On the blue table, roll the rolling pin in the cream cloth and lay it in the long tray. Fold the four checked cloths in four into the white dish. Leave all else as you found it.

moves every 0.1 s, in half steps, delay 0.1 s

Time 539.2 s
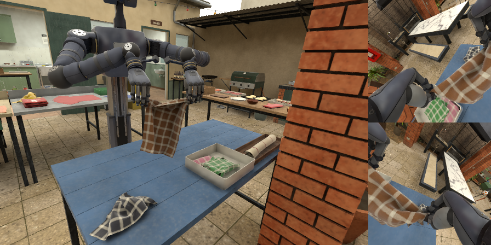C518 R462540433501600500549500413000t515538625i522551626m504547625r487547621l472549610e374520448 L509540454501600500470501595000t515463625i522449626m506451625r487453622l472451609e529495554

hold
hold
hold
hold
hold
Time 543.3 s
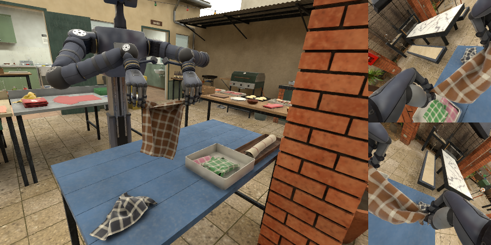C518 R455543433501600500542500409000t515539625i522551626m504547625r487547621l472549610e369522448 L503542449501600500479500598000t515463625i522449626m506451625r487453622l472451609e527496549

R449522507502524501500 L465520470500524500500
R460522522502520501500 L478522486502520501500
R474522535502516501500 L493522506502516501500
R488524549502514501500 L500524526502514501500
R497524559504512502500 L501524539502510501500
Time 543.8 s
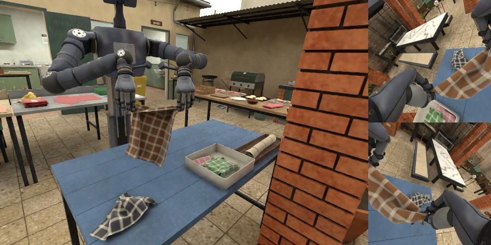C518 R447548440501600501527501404000t516539625i522551626m504547625r487547621l472549610e365528452 L499548448500600501495499600000t515463625i522449626m506451625r487453622l472451609e525499547

R499524563503510503500 L499524548502508501500
R499524563503508503500e518520519 L498524551504510502500e518502540
R499524558502506501500e514520519 L497524549502508501500
R496526555e509522519 L496524546500504500500
R496528557502502501500e508510508 L495528548502504501500
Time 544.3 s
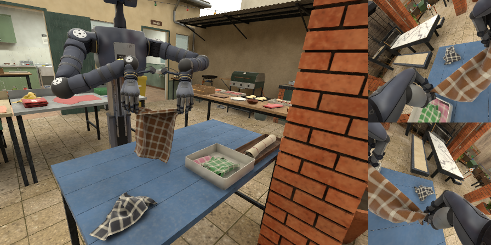C518 R447555457500600503520503402000t516539625i522551626m504547625r487547621l472549610e370534457 L498555461500600503502497600000t515463625i522449626m506451625r487453622l472451609e529501559

R496528557502504501500e509486489 L496528550
R496528555500504500500e512474481 L498528551500502500500
R495530552e516474483 L498530551500502500500
R495532552e520482489 L496532550500502500500
R496532550500502500500e523490497 L494534550
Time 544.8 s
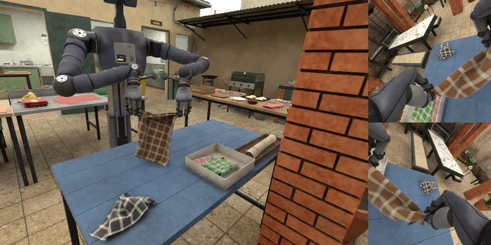C518 R446564472500600503518503402000t516539625i522551626m504547625r487547621l472549610e374529454 L497564475500600503504497600000t515463625i522449626m506451625r487453622l472451609e531504571

R496532550e525494502 L496534550
R496536550e524500506 L497536549
R497538549e523506512 L497538549
R498538547e523510516 L497540549498502499500
R496540546500500500500e523514518 L495540548
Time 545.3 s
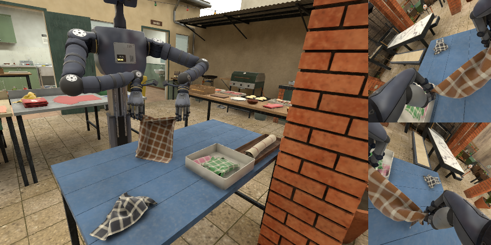C518 R445574485500600503517503401000t516539625i522551626m504547625r487547621l472549610e380530456 L497574489500600502504498600000t515463625i522449626m506451625r487453622l472451609e531506583

R495542548e522518520 L495540548
R495540548497500501500e522520525 L498540547497500501500
R497540544e521520528 L497542544
R497542544498500499500e516522529 L497542544
R497544544 L497542544498500499500
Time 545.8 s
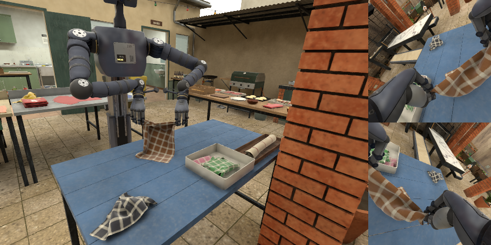C518 R444587499500600501517501401000t516539625i522551626m504547625r487547621l472549610e386535463 L496587503500600500505500600000t515463625i522449626m506451625r487453622l472451609e530509593

R497542544498500499500 L497544544
R495542543 L497544544497500501500
R497544544497500501500 L497544544
R497544544 L497544542498500499500
R497544544498500499500e513520536 L497544542496500498500
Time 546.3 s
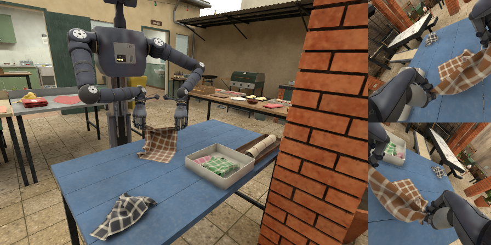C518 R443598510500600499517499401000t516539625i522551626m504547625r487547621l472549610e389543474 L495598513500600499505501600000t515463625i522449626m506451625r487453622l472451609e527512602

R497542544496500498500 L497542544
R497542544 L497542544497500501500
R495544543498500499500 L497544544
R497542542e493530551 L497544544498500499500
R497542544497500501500e481538561 L497542544496500498500
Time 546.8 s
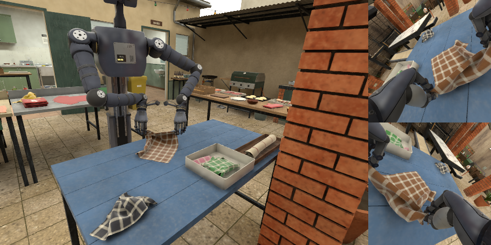C518 R443611523500600496517496401000t516539625i522551626m504547625r487547621l472549610e391550486 L494611527500600496505504600000t515463625i522450626m506451625r487453622l472451609e523515611

R495542543496500500500e474538567 L497542544
R495542543e472534566 L497542544498500499500
R498536536498500499500e473526558 L498536536496500498500
R497528527e480518548 L497528527
R499518519e484512532 L499520519
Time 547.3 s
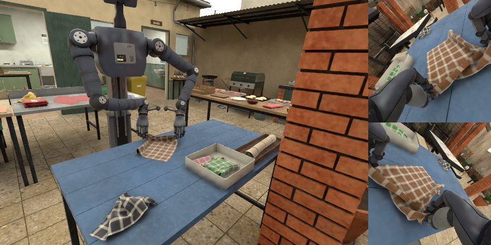C518 R442620533500600494517494402000t516539625i522551626m504547625r487547621l472549610e384558503 L493620536501600493505507600000t515463625i522450626m506451625r487453622l472451609e517520618

R498510510e489508521 L500512511
R498506504498500499500
hold
hold
hold
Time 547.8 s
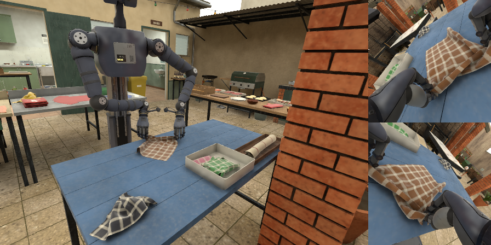C518 R442622534501600493517493402000t516539625i522551626m504547625r487547621l472549610e383559506 L493622538501600493505507600000t515463625i522450626m506451625r487453622l472451609e516520619

L500500500499500502500
Rt504538480i496478489m501491495r500502500l500501500
Rt502518491i498494496m500504498r499512501l499508501
Rt500491499i499514500m500523502r499521501l499519501
Rt500479501i499521500m500527502r500521501l499523500
Rt501476501i499519499m501519500r501512499l501517499
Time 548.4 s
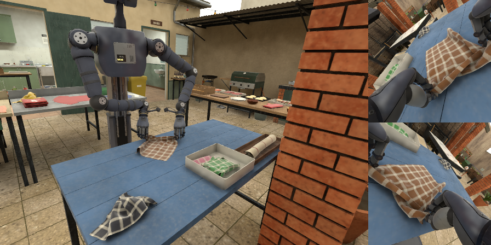C518 R442622534500600493517493402017t515532624i521563626m503566627r486566623l471567611e383559506 L493622538500600493505507600000t515463625i522450626m506451625r487453622l472451609e516521619

Rt500486500i500512499m501508498r501509499l502509499
Rt500496500i500504500m501502499l502504499
hold
Rt500501500r500501500
hold
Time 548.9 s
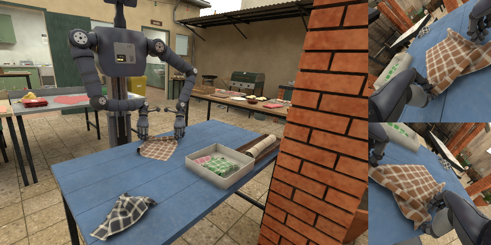C518 R442622534500600493517493402039t515520624i521574626m504574625r487575622l473577609e383559506 L493622538500600493505507600000t515463625i522450626m506451625r487453622l472451609e516521619

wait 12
R500492500
R500484500e488504502
R500472500e482506507
R498462499e480506507
R501454498501498498500e481506505
